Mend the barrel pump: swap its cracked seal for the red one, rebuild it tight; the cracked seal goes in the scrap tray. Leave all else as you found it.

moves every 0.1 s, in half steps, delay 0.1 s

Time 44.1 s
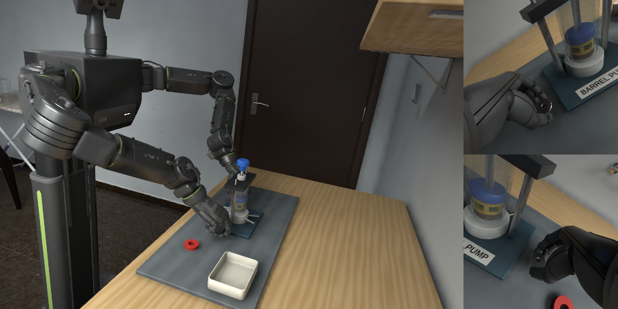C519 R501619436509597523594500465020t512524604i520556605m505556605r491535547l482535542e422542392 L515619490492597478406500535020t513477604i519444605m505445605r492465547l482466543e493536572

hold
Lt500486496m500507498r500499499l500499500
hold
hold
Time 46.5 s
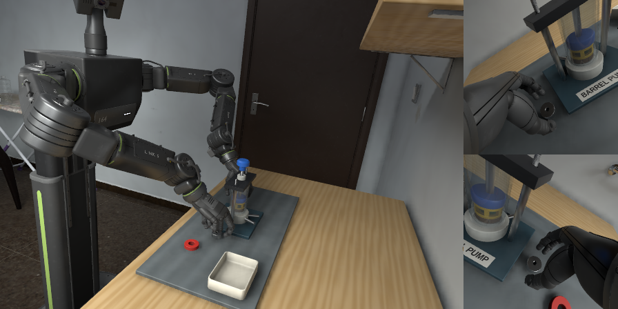C519 R501615436509597522593500465047t513510604i520569605m505569605r491534555l482533549e421540391 L516614490492597477407501536047t512490604i520431605m505431605r492466555l482467550e493533573

R410450546477492508500 L501370498506514492500e486430522
R411458566472490510500 L501364498508516489500e483420516
R430462585467488512500 L502362496508518489500e479414514
R461462604465486511500 L502362492507518486500e477416506
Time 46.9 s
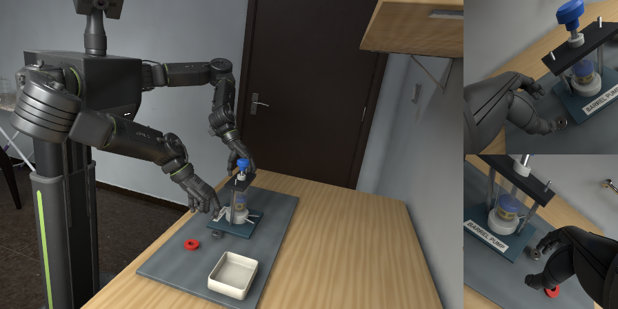C519 R489606442505599512595499468047t513510604i520569605m505569605r491534555l482533549e420534390 L516595489495598481409503541047t512490604i520431605m505431605r492466555l482467550e491522577

R494464614467486512500e614442601 L501362485507520486500e476418499
R513468609470488509500e614426619 L499376463509520487500e482426475
R520472592476490508500e594420617 L498398431510522485500e493438440
R516480565484494505500e563438592 L494430400510522485500e504454407
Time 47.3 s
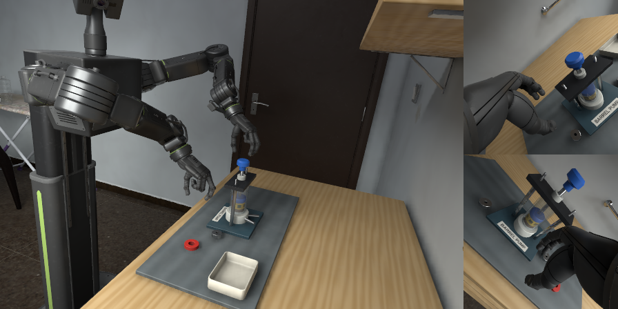C519 R486601458499600494597500475047t513510604i520569605m505569605r491534555l482533549e435526403 L517574487501599485414508551047t512490604i520431605m505431605r492466555l482467550e487509577

R508488536 L491460375508520484500e510472383
R501494514 L489490375507518486500e511492379
L490518391506514489500e511510393
L493540424504510493500e512524421
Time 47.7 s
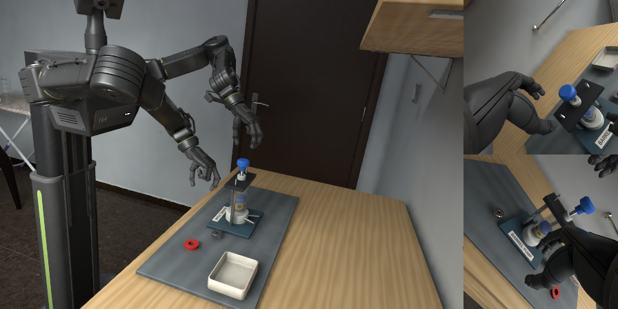C519 R488599466497599487597500478047t513510604i520569605m505569605r491534555l482533549e443518414 L517565470507599491422511561047t512490604i520431605m505431605r492466555l482467550e488503561

L495554459e513532450
L497560485e514536473
L497560496e513536484
L497550501
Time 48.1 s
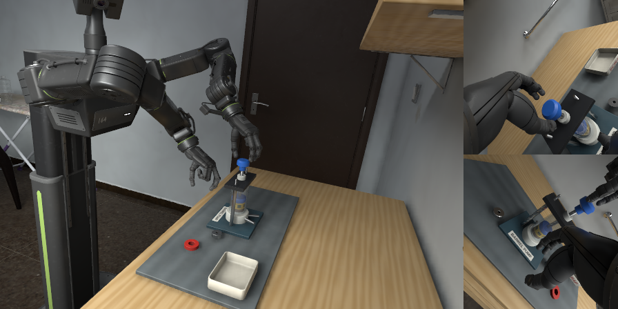C519 R488599466497599487597500478047t513510604i520569605m505569605r491534555l482533549e443518415 L516572461510599492425512565047t512490604i520431605m505431605r492466555l482467550e489506551

L497532501
hold
hold
hold
